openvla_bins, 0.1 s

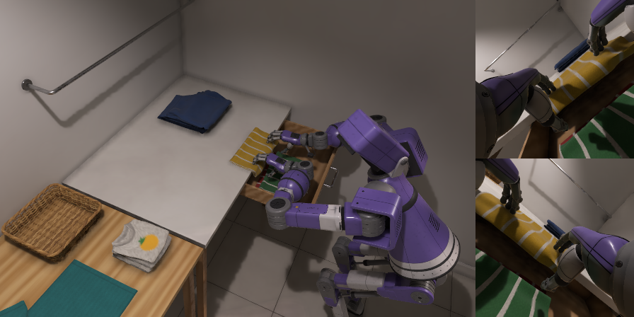R 187 -60 1855, -57 39 72, -75 -60 -27, 77, tips 15 1 124, 21 93 125, 4 93 125, -12 94 122. L 117 41 1742, -57 40 72, 63 77 8, 76, tips 15 -2 125, 21 -92 125, 4 -93 125, -13 -91 122. Base. Camera 2032, 5 -72 -69

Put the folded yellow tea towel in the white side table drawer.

127 128 129 131 124 132 198 128 128 128 128 127 128 128 128 128 128 128 128 127 128 128 131 124 132 201 128 129 128 128 128 128 128 128 128 128 127 128 128 128 128
